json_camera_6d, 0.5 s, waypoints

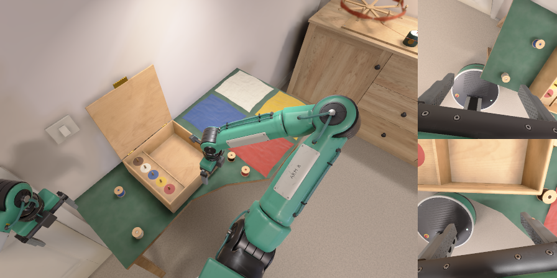R 15 125 967, 2 58 82, 48 -72 50, 110. L -439 245 694, 2 58 82, 48 -72 50, 110. Base. Camera 1019, -2 -58 -82
{"right": {"position": [0.015, 0.125, 0.967], "rotation": [-0.875, -0.384, 0.293, 0.483, -0.721, 0.497], "gripper": 0.110}, "left": {"position": [-0.439, 0.245, 0.694], "rotation": [-0.876, -0.384, 0.293, 0.482, -0.721, 0.497], "gripper": 0.110}, "base": [0.000, 0.000, 0.000]}

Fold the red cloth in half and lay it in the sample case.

{"right": {"position": [0.014, 0.126, 0.965], "rotation": [-0.875, -0.384, 0.293, 0.483, -0.721, 0.497], "gripper": 0.110}, "left": {"position": [-0.440, 0.247, 0.692], "rotation": [-0.876, -0.384, 0.293, 0.482, -0.721, 0.497], "gripper": 0.110}, "base": [0.006, -0.017, -0.029]}
